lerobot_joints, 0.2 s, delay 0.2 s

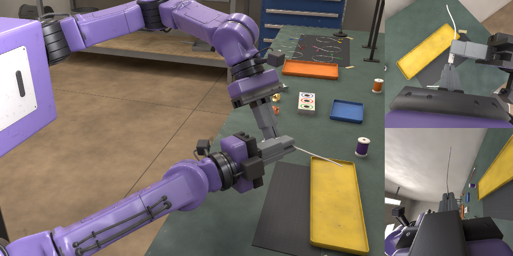R joints 48 9 128 77 8 7 -73, 684 106 999, 71 69 13, 24 -6 -97, 4. L joints 107 44 78 89 77 65 -20, 651 150 992, 47 -32 -82, -71 -69 -14, 1. Torso joints 684. Camera 731 -574 1381, -29 84 -47, 95 32 0
{"right_j1.pos": 48.1, "right_j2.pos": 9.0, "right_j3.pos": 128.4, "right_j4.pos": 76.7, "right_j5.pos": 8.4, "right_j6.pos": 6.6, "right_j7.pos": -72.6, "right_grip.pos": 4, "left_j1.pos": 106.7, "left_j2.pos": 44.1, "left_j3.pos": 77.7, "left_j4.pos": 89.1, "left_j5.pos": 77.4, "left_j6.pos": 65.1, "left_j7.pos": -19.8, "left_grip.pos": 1, "t1.pos": 684.5}

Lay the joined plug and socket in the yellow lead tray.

{"right_j1.pos": 48.1, "right_j2.pos": 9.0, "right_j3.pos": 128.4, "right_j4.pos": 76.7, "right_j5.pos": 8.5, "right_j6.pos": 6.6, "right_j7.pos": -72.6, "right_grip.pos": 37, "left_j1.pos": 106.7, "left_j2.pos": 44.0, "left_j3.pos": 77.7, "left_j4.pos": 89.0, "left_j5.pos": 77.5, "left_j6.pos": 65.2, "left_j7.pos": -19.8, "left_grip.pos": 0, "t1.pos": 684.5}
